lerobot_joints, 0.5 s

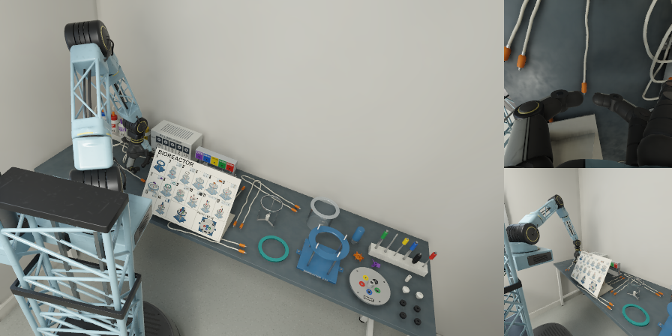R joints -29 51 -18 115 42 17 2, 637 130 876, 6 -3 -100, 91 -41 7, 14, tips 0 -20 158, 30 125 157, 0 18 160, -30 125 157. Torso joints 648. Base. Camera -588 -432 2015, 78 1 -62, 15 -97 17
{"j1.pos": -29.1, "j2.pos": 50.9, "j3.pos": -18.4, "j4.pos": 114.5, "j5.pos": 41.8, "j6.pos": 17.5, "j7.pos": 1.6, "grip.pos": 9, "thumb_x.pos": 0.0, "thumb_y.pos": -20.1, "thumb_z.pos": 158.0, "index_x.pos": 30.3, "index_y.pos": 124.8, "index_z.pos": 156.8, "middle_x.pos": 0.0, "middle_y.pos": 17.6, "middle_z.pos": 159.7, "ring_x.pos": -30.3, "ring_y.pos": 124.9, "ring_z.pos": 156.8, "t1.pos": 647.9, "forward.pos": 0.0, "left.pos": 0.0, "turn_left.pos": 0.0}

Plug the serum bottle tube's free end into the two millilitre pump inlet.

{"j1.pos": -26.5, "j2.pos": 54.2, "j3.pos": -15.2, "j4.pos": 113.4, "j5.pos": 43.0, "j6.pos": 14.4, "j7.pos": 0.6, "grip.pos": 9, "thumb_x.pos": 0.0, "thumb_y.pos": -19.8, "thumb_z.pos": 157.9, "index_x.pos": 30.3, "index_y.pos": 124.8, "index_z.pos": 156.6, "middle_x.pos": 0.0, "middle_y.pos": 17.5, "middle_z.pos": 159.6, "ring_x.pos": -30.3, "ring_y.pos": 124.9, "ring_z.pos": 156.7, "t1.pos": 647.9, "forward.pos": 0.0, "left.pos": 0.0, "turn_left.pos": 0.0}
